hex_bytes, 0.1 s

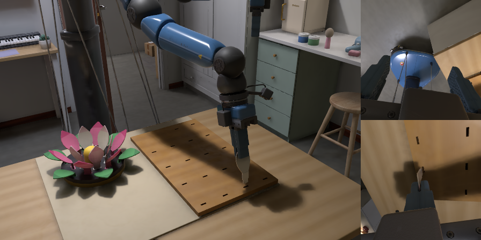R 137 470 740, 13 96 -26, -46 29 84, 3. L 270 302 1320, 0 100 0, -19 0 -98, 94. Base. Camera 581, -1 45 89, 100 3 0

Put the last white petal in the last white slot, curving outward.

8928507757F97ED805F4C800800800800800800000800800800
